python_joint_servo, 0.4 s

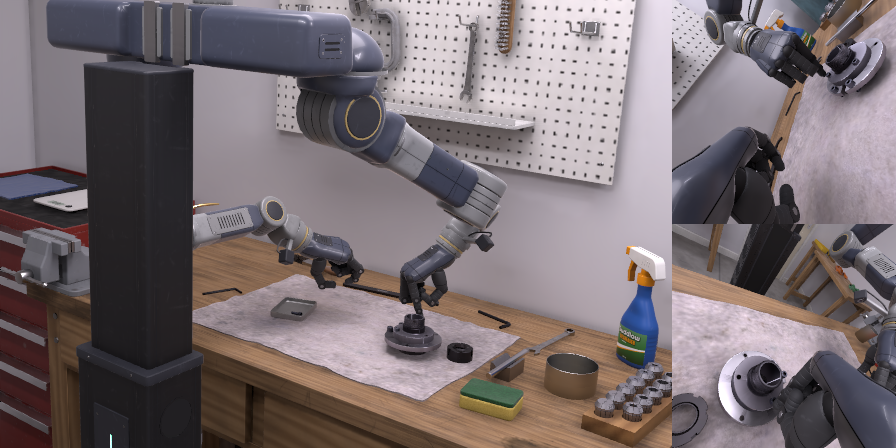R joints 16 62 -83 35 99 -92 -127, 491 -127 64, 0 0 -100, -79 61 0, 0, tips 21 44 80, 18 47 124, 6 44 74, -10 40 66, -22 39 60. L joints 56 -4 -63 93 29 -43 -62, 495 71 72, 42 1 -91, -61 74 -27, 8, tips 17 -30 106, 18 -64 108, 7 -43 74, -10 -40 66, -21 -39 60. Torso joints 789. Base. Camera -932 -956 677, 78 57 -26, 60 -80 4
right.servo_j([0.285, 1.076, -1.452, 0.606, 1.722, -1.604, -2.210])
right.gripper.move(0.000)
right.move_thumb(0.021, 0.044, 0.080)
right.move_index(0.018, 0.047, 0.124)
right.move_middle(0.006, 0.044, 0.074)
right.move_ring(-0.010, 0.040, 0.066)
right.move_little(-0.022, 0.039, 0.060)
left.servo_j([0.985, -0.065, -1.099, 1.616, 0.502, -0.742, -1.088])
left.gripper.move(0.008)
left.move_thumb(0.017, -0.030, 0.106)
left.move_index(0.018, -0.064, 0.108)
left.move_middle(0.007, -0.043, 0.074)
left.move_ring(-0.010, -0.040, 0.066)
left.move_little(-0.021, -0.039, 0.060)
torso.move(0.789)
base.move(0.000, 0.000, 0.000)

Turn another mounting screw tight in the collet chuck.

right.servo_j([0.455, 0.998, -1.439, 0.789, 1.691, -1.451, -1.927])
right.move_index(0.017, 0.049, 0.125)
left.servo_j([0.981, -0.055, -1.108, 1.613, 0.495, -0.738, -1.071])
left.gripper.move(0.009)
left.move_index(0.018, -0.063, 0.108)
